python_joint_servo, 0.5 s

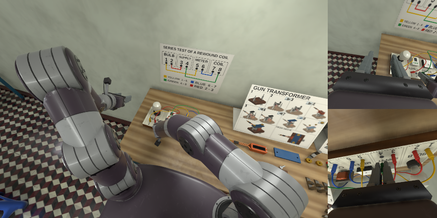R joints -54 20 65 64 106 -32 -58, 417 117 79, 59 -4 -80, 5 100 -1, 11. L joints 46 6 25 127 115 39 26, 418 375 246, 78 -1 -62, -1 -100 0, 50. Torso joints 722. Base. Camera 12 25 790, 58 18 -80, 31 -95 0
right.servo_j([-0.949, 0.351, 1.132, 1.117, 1.849, -0.552, -1.005])
right.gripper.move(0.011)
left.servo_j([0.798, 0.099, 0.435, 2.218, 2.011, 0.678, 0.453])
left.gripper.move(0.050)
torso.move(0.722)
base.move(0.000, 0.000, 0.000)

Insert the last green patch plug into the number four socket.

right.servo_j([-0.944, 0.382, 1.136, 1.090, 1.831, -0.546, -0.990])
right.gripper.move(0.000)
